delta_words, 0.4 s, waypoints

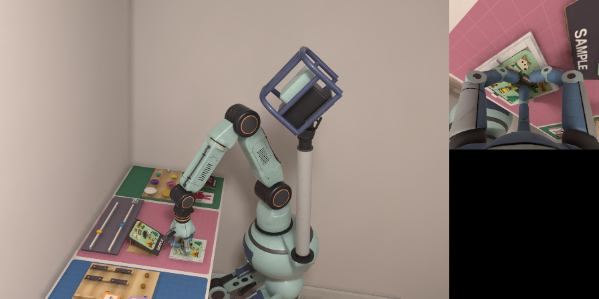R -55 988 1139, 6 99 9, -40 -6 91, 20, tips 0 -17 132, 16 9 133, -16 9 133. Base. Camera 1004, 5 43 90, 99 -11 0

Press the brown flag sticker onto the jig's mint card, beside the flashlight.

R left 11 up 7 away 23 tipaway 3 tipleft 6 open 9t500494500i503502499m497503499 B500500500
